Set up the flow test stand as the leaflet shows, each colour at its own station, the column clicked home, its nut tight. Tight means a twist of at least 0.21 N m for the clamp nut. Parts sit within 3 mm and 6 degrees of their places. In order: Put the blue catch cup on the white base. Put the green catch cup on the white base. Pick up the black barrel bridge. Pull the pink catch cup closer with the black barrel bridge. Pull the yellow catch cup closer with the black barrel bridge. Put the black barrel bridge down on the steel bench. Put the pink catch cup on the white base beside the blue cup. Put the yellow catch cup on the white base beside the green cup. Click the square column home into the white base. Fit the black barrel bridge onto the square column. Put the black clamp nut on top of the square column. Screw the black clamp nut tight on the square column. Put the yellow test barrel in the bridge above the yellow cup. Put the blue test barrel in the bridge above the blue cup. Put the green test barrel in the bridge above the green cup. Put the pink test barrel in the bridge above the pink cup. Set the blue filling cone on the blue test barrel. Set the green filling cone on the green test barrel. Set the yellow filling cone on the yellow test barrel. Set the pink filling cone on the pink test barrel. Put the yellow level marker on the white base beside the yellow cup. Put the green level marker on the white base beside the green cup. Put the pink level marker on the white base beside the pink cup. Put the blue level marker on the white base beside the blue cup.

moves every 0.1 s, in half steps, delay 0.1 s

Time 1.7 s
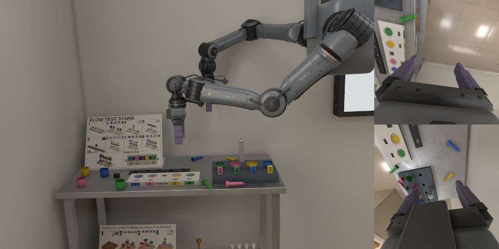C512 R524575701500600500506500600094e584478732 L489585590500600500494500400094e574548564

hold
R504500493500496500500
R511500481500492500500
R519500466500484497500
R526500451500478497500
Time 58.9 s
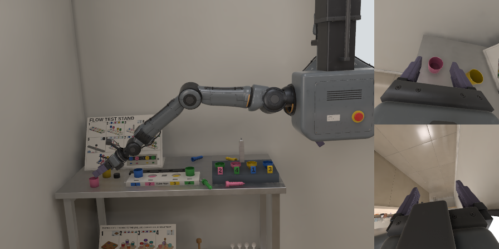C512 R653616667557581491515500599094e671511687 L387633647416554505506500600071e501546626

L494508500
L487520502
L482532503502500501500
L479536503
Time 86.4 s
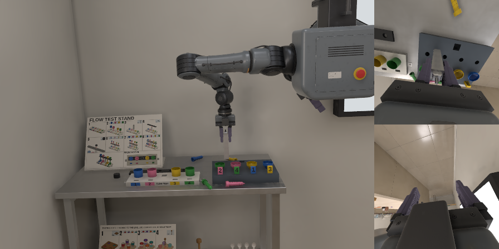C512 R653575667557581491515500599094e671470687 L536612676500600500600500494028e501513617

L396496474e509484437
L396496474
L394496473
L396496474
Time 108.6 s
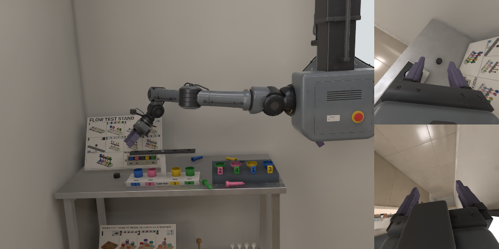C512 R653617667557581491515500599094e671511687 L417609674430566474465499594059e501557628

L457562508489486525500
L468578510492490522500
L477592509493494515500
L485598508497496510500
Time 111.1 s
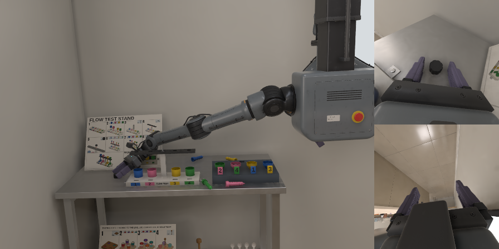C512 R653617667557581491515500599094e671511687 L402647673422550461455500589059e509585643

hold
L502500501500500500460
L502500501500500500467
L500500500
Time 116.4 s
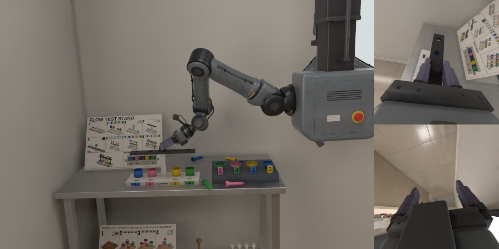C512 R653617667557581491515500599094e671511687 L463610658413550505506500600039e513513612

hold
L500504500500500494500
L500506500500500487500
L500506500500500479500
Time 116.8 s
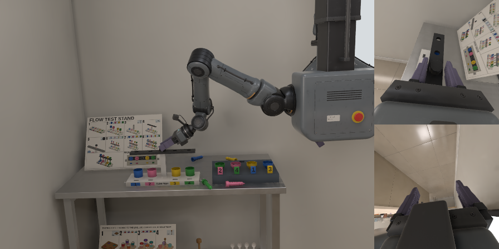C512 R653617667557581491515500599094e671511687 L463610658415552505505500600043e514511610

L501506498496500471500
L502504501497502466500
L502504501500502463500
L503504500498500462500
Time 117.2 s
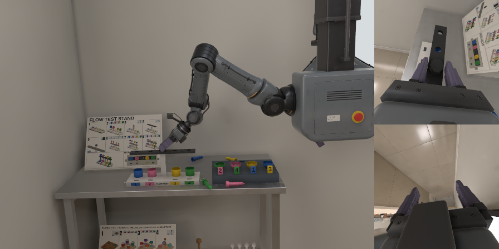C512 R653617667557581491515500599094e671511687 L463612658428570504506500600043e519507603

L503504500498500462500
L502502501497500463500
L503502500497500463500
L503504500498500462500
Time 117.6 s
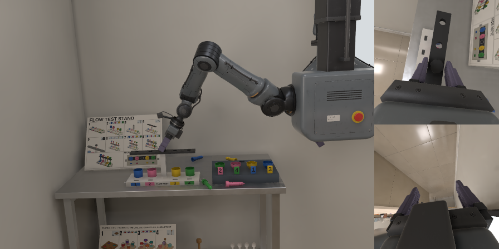C512 R653617667557581491515500599094e671511687 L463612658451587503506500600043e520507601

L503502500498500462500
L504502498497500463500
L506502500497500463500
L506502500497500463500
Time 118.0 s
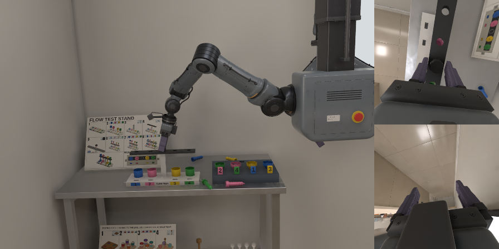C512 R653617667557581491515500599094e671511687 L464613658477597501506500600043e517509603

L503498500499500467500
L503500500498500477500
L502500501499492486500
L502500501499458492500
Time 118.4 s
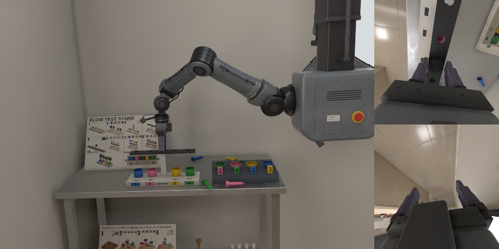C512 R653617667557581491515500599094e671511687 L465613658498600500505500600043e515512608

L500500500500422497500
L500500500500404500500
L498500499500400500500
L500500500500400500500
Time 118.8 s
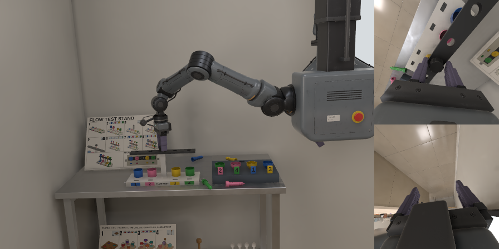C512 R653617667557581491515500599094e671511687 L465613658501600500457500591043e513515606

L500502500497402500500
L500500500497402500500
L500500500500400500500e497506497
L498500499500400500500
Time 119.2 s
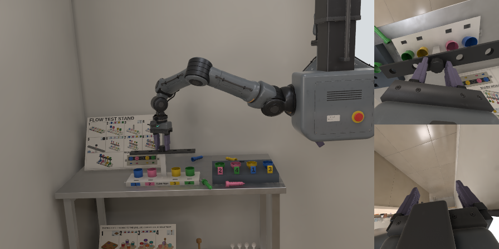C512 R653617667557581491515500599094e671511687 L465613658500600500404500528043e511521603

L501500498500400500500e502498501
L502500501500400500500
L500500500500402500500e499500502
L499500502500402500500e499498502
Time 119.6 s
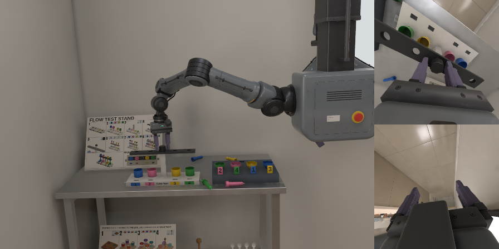C512 R653617667557581491515500599094e671511687 L465613658500600500411500454043e511521603

L500500500500400500500e500496503
L500500500500400500500e500500500
L501500498500400500500
L500500500500400500500
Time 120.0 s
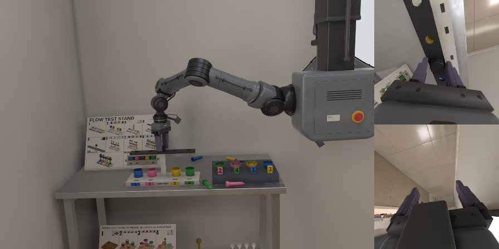C512 R653617667557581491515500599094e671511687 L465613658500600500467500406043e510522602

L500500500500408500500
L500500500500442500500
hold
hold
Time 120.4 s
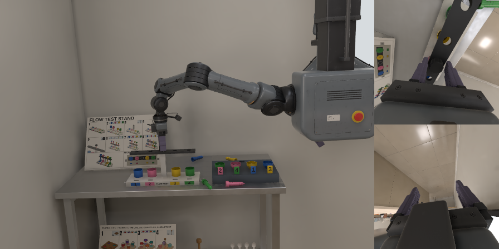C512 R653617667557581491515500599094e671511687 L465613658500600500520500402043e509525601

L500500500500500500460
L500500500500500500460
L500500500500502500460
hold
L500500500500500500465
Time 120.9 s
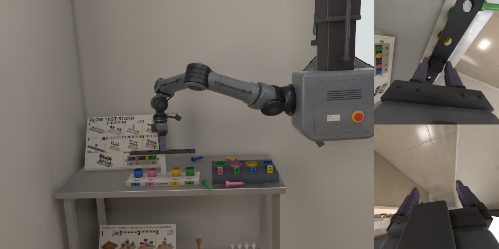C512 R653617667557581491515500599094e671511687 L465613658500600500520500402031e509525601

hold
L500500500500506500500
L500500500500544500500
L500500500500586500500
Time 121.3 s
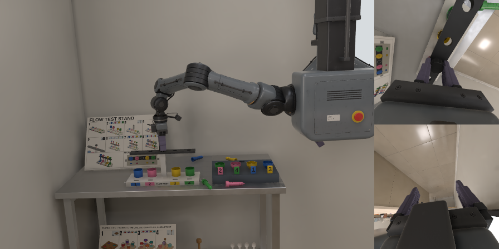C512 R653617667557581491515500599094e671511687 L465613658500600500514500401031e509524602

L500500500500604500500
L500500500500604500500
L500500500500604500500e511470515
L500500500500606500500
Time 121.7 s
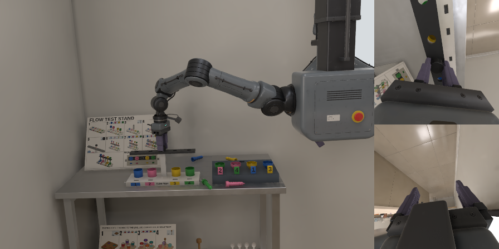C512 R653617667557581491515500599094e671511687 L465613658500600500450500414031e511521603

L500500500500606500500
L502500501501606498500
L502500501501606498500
L502500501500606500500
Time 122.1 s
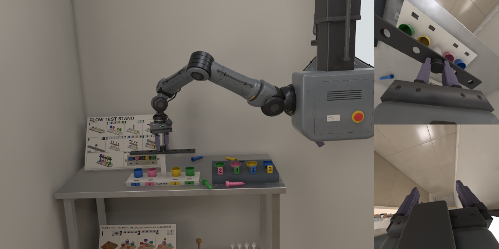C512 R653617667557581491515500599094e671511687 L465613657500600500401500486031e514513607

L502500501501606498500e515470523
L502500501501606498500
L502500501500606500500
L502500501500606500500
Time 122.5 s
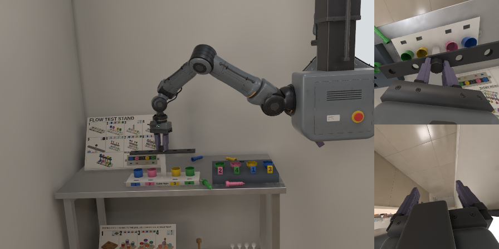C512 R653617667557581491515500599094e671511687 L465613658500600500421500562031e517507612

L502500501501606498500
L503500500501606498500
L503500500500606500500
L503500500500606500500e519476537
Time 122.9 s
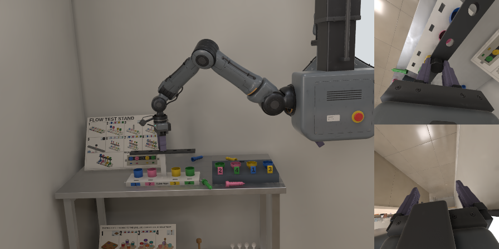C512 R653617667557581491515500599094e671511687 L465613658500600500490500599031e520502618

L503500500501606498500
L503500500500606500500
L503500500500606500500
L503502500501606498500
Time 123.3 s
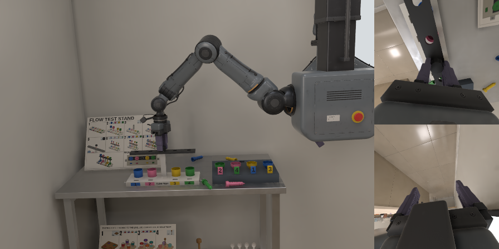C512 R653617667557581491515500599094e671511687 L465613658500600500557500582031e523499624

L503502500500606500500
L501502498500606500500
L501502498501606498500
L501502498500604500500
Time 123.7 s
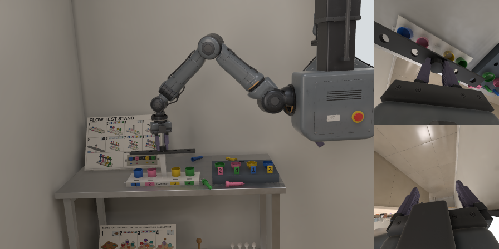C512 R653617667557581491515500599094e671511687 L465613658500600500600500505031e527496634

L501502498500604500500
L501502498500606500500
L501502498500606500500
L500502500500606500500
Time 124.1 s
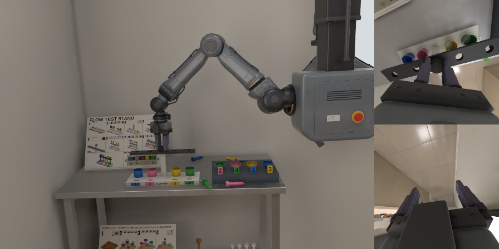C512 R653617667557581491515500599094e671511687 L465613658500600500573500432031e529496643

L500502500500606500500
L500502500500598500500
L500502500500560500500e505508528
L500502500500522500500
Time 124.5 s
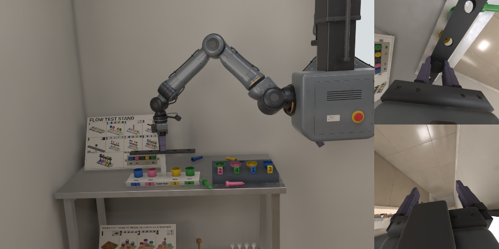C512 R653617667557581491515500599094e671511687 L465613658500600500509500400031e531497650

hold
hold
L500502500500498500512
hold
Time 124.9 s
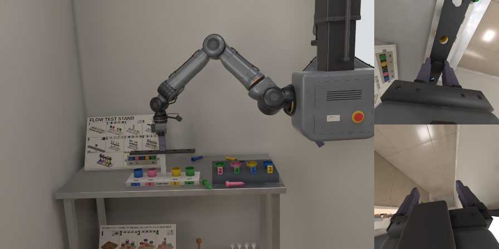C512 R653617667557581491515500599094e671511687 L465613658500600500504500400031e531497651

hold
hold
hold
L497496500
L497496500500492500500
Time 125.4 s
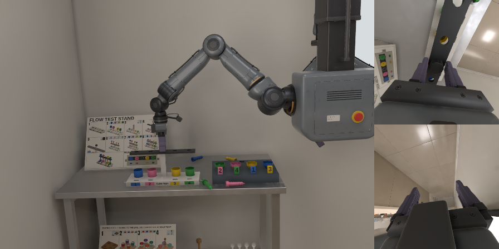C512 R653617667557581491515500599094e671511687 L465613658500600500505500400043e531497651

L498498499500456500500
L500500500500418500500
L502500501500400500500
L500500500500398500500
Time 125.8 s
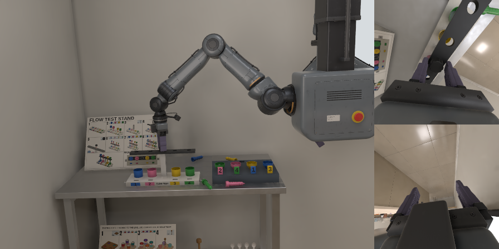C512 R653617667557581491515500599094e671511687 L465613658500600500536500407043e530497647

L500500500500398500500
L500498500500396500500
L500498500500396500500
L500500500500398500500
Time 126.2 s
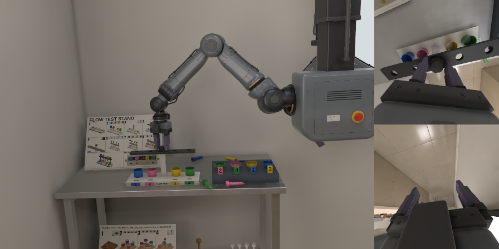C512 R653617667557581491515500599094e671511687 L465612658500600500595500469043e527496636

L500500500500398500500
L500500500500398500500
L500502500500398500500
L500500500498396499500
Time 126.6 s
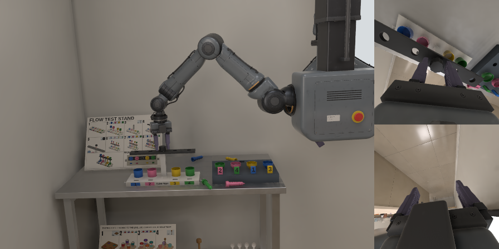C512 R653617667557581491515500599094e671511687 L465612658500600501589499545043e524497627

L500500500498396499500e488512474
L499500502499398502500
L500500500499398502500
L500500500500398500500
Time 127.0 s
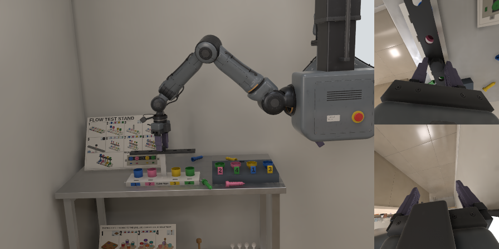C512 R653617667557581491515500599094e671511687 L465613658500600500531500595043e521500621

L500500500500398500500
L500500500500396500500
L500500500500396500500
L500500500498396499500
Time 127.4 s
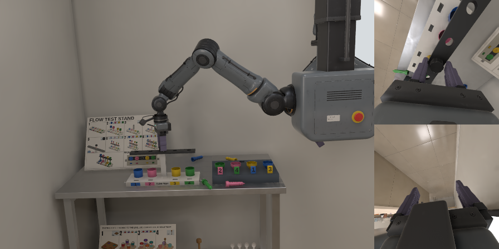C512 R653617667557581491515500599094e671511687 L465612658500600500455499589043e518506613

L500502500500398497500
L500500500500398500500e487522481
L500500500500398500500
L500500500500398500500
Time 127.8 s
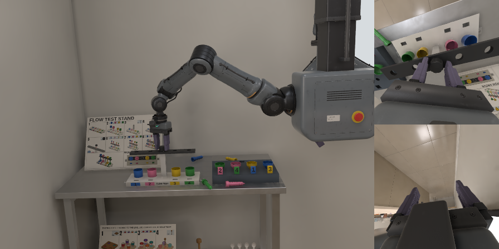C512 R653617667557581491515500599094e671511687 L465612658500600500405500531043e515511609

L500500500498396499500
L500500500498396499500
L500502500500398500500
L500502500500398500500
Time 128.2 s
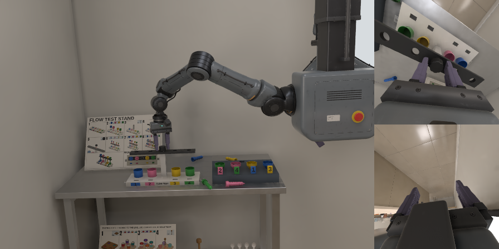C512 R653617667557581491515500599094e671511687 L465612658500600500411500455043e512517605

L500500500500396500500
L500500500500396500500
L500500500498398499500e494518495
L500500500498406499500
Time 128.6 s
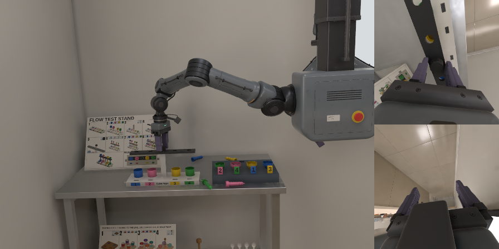C512 R653617667557581491515500599094e671511687 L465613658500600500469500405043e510523602

L500500500500440500500
L500500500
hold
L500500500500500500460
